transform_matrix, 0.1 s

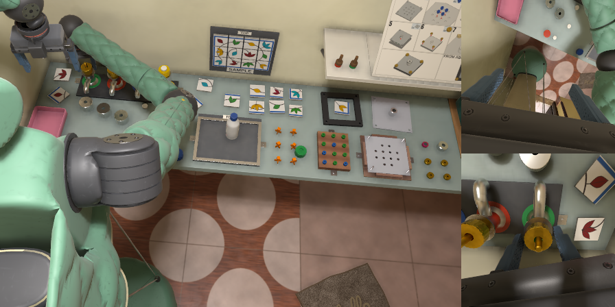R 824 6 894, 0 0 -100, -10 100 0, 51. L 443 -36 1347, 0 0 -100, 0 -100 0, 110. Camera -303 -366 2200, 47 -10 -88, -11 -99 6
right matrix: -0.995 -0.096 -0.001 0.824 -0.096 0.995 -0.003 0.006 0.002 -0.003 -1.000 0.894; gripper: 0.051
left matrix: 1.000 0.000 -0.001 0.443 0.000 -1.000 0.002 -0.036 -0.001 -0.002 -1.000 1.347; gripper: 0.110

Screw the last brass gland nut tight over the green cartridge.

right matrix: -0.834 -0.552 0.000 0.824 -0.552 0.834 -0.002 0.007 0.001 -0.001 -1.000 0.894
left matrix: 1.000 0.000 -0.002 0.444 0.000 -1.000 0.003 -0.037 -0.002 -0.003 -1.000 1.347
